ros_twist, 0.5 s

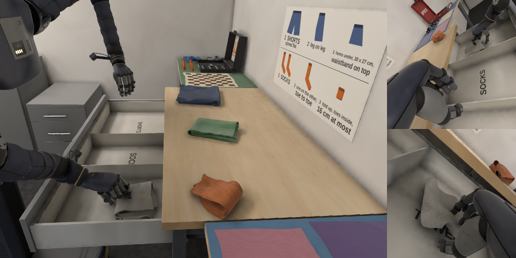R 411 -200 31, 37 -1 -93, 93 -1 37, 31, tips 15 16 124, 15 79 125, 6 44 74, -10 41 64, -21 39 58. L 373 249 245, 10 -24 -97, -37 89 -26, 25, tips 15 -26 125, 21 -67 126, 4 -67 126, -13 -67 122, -27 -70 109. Base. Camera 567 -874 624, 11 89 -45, 99 -10 4

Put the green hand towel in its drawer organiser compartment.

right_twist: {linear: {x: -0.004, y: 0.000, z: 0.006}, angular: {x: 0.00, y: 0.00, z: 0.00}}
right_gripper: {position: 0.029}
right_thumb: {thumb_x: 0.000, thumb_y: 0.000, thumb_z: 0.000}
right_index: {index_x: -0.001, index_y: -0.002, index_z: 0.000}
right_middle: {middle_x: 0.000, middle_y: 0.000, middle_z: 0.000}
right_ring: {ring_x: 0.000, ring_y: 0.000, ring_z: 0.004}
right_little: {little_x: 0.000, little_y: 0.000, little_z: 0.002}
left_twist: {linear: {x: 0.000, y: 0.000, z: 0.000}, angular: {x: 0.00, y: 0.00, z: 0.00}}
left_gripper: {position: 0.026}
left_thumb: {thumb_x: 0.000, thumb_y: 0.000, thumb_z: 0.000}
left_index: {index_x: 0.000, index_y: 0.000, index_z: 0.000}
left_middle: {middle_x: 0.000, middle_y: 0.000, middle_z: 0.000}
left_ring: {ring_x: 0.000, ring_y: 0.000, ring_z: 0.000}
left_little: {little_x: 0.000, little_y: 0.000, little_z: 0.000}
cmd_vel: {linear: {x: 0.000, y: 0.000}, angular: {z: 0.000}}
